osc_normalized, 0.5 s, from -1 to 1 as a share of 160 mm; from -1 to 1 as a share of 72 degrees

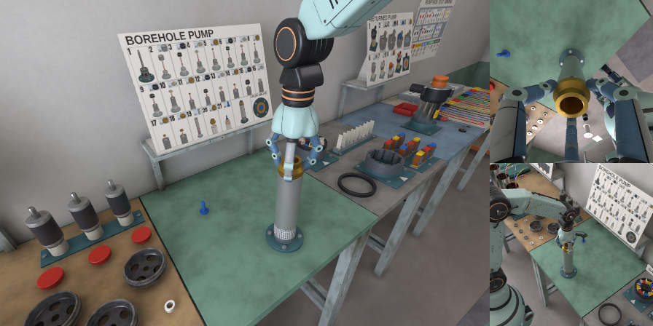R 384 -18 1035, 0 0 -100, -99 -16 0, 51, tips 0 -33 146, 30 16 146, -29 17 146. Base. Camera 75 308 1336, 70 -46 -55, -57 -82 -3

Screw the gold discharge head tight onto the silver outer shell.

[0.000, 0.000, 0.000, 0.000, 0.000, 0.075, 0.21, 0.000, -0.099, 0.024, 0.117, 0.066, 0.038, -0.120, 0.065, 0.038, 0.000, 0.000, 0.000]
